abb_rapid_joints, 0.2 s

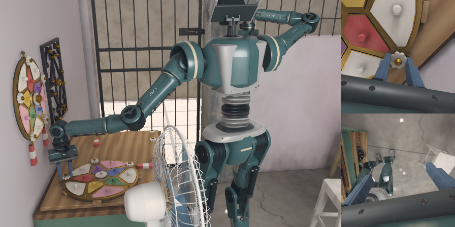R joints -3 112 32 128 -54 97 -132, 284 -304 455, 0 0 -100, 0 -100 0, 110. L joints -21 50 49 53 -133 83 123, 138 737 51, 0 1 -100, -2 100 1, 30. Torso joints 492. Base. Camera -1118 868 753, 84 -42 -34, -45 -89 -1
T_ROB_R: MoveAbsJ [-2.5,112.5,32.4,128.2,-54.1,97.1,-132.4], vmax, fine, tool0;
T_ROB_R: g_MoveTo 110.0;
T_ROB_L: MoveAbsJ [-20.5,49.8,49.0,53.3,-132.6,83.2,122.8], vmax, fine, tool0;
T_ROB_L: g_MoveTo 30.3;
Set_torso [491.9];
Set_base [0.0,0.0,0.0];

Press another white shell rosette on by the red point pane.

T_ROB_R: MoveAbsJ [-2.5,112.4,32.3,128.2,-54.1,97.1,-132.4], vmax, fine, tool0;
T_ROB_L: MoveAbsJ [-20.3,49.7,48.8,52.9,-132.6,82.8,122.6], vmax, fine, tool0;
T_ROB_L: g_MoveTo 0.1;
Set_base [0.1,0.0,0.0];
